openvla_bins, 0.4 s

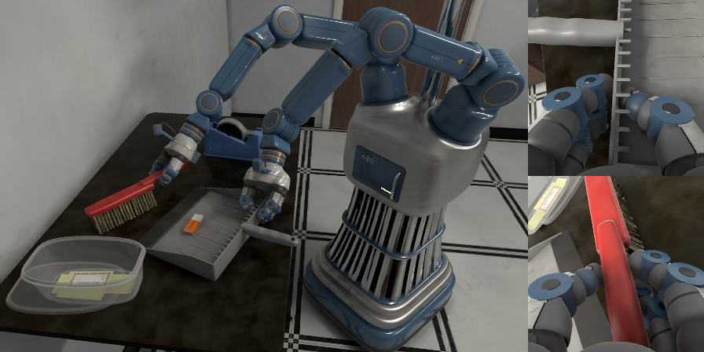R -253 1 941, -51 84 -18, -46 -8 88, 13, tips 0 -19 115, 16 19 117, -15 13 116. L -12 83 865, -25 94 -22, -93 -17 33, 0, tips 0 13 115, 15 -10 118, -15 -11 118. Camera 1359, 0 -82 -57

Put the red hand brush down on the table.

128 128 128 128 128 128 98 128 112 129 128 144 128 128 142 129 128 128 128 128 128 128 64 128 142 128 128 115 129 128 115 129
